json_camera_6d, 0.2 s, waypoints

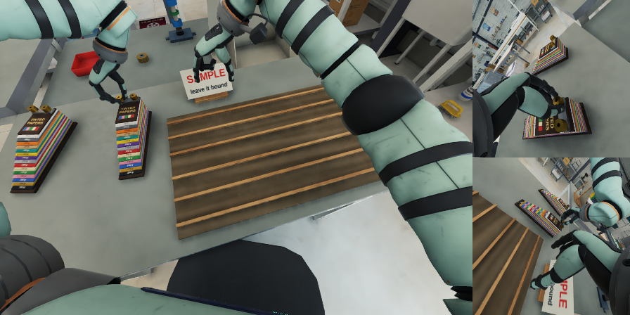R -56 -199 424, 3 48 87, -100 3 2, 50, tips 13 -3 104, 12 82 105, 5 36 62. L -338 -174 489, 4 49 87, 84 -49 24, 13, tips 14 -26 105, 19 -56 106, 5 -46 103. Base. Head 9 49. Camera 424, -3 -49 -87
{"right": {"position": [-0.056, -0.199, 0.424], "rotation": [0.015, 0.874, -0.485, -0.999, 0.028, 0.020], "gripper": 0.050, "thumb": [0.013, -0.003, 0.104], "index": [0.012, 0.082, 0.105], "middle": [0.005, 0.036, 0.062]}, "left": {"position": [-0.338, -0.174, 0.489], "rotation": [-0.540, -0.725, 0.427, 0.841, -0.488, 0.235], "gripper": 0.013, "thumb": [0.014, -0.026, 0.105], "index": [0.019, -0.056, 0.106], "middle": [0.005, -0.046, 0.103]}, "base": [0.000, 0.000, 0.000], "head": [0.151, 0.849]}

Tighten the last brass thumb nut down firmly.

{"right": {"position": [-0.056, -0.199, 0.424], "rotation": [0.015, 0.874, -0.485, -0.999, 0.028, 0.020], "gripper": 0.050, "thumb": [0.012, -0.003, 0.104], "index": [0.012, 0.081, 0.105], "middle": [0.005, 0.037, 0.062]}, "left": {"position": [-0.339, -0.174, 0.489], "rotation": [-0.540, -0.725, 0.427, 0.841, -0.488, 0.235], "gripper": 0.025, "thumb": [0.013, -0.021, 0.105], "index": [0.019, -0.058, 0.105], "middle": [0.006, -0.060, 0.104]}, "base": [0.000, 0.000, 0.000], "head": [0.151, 0.849]}
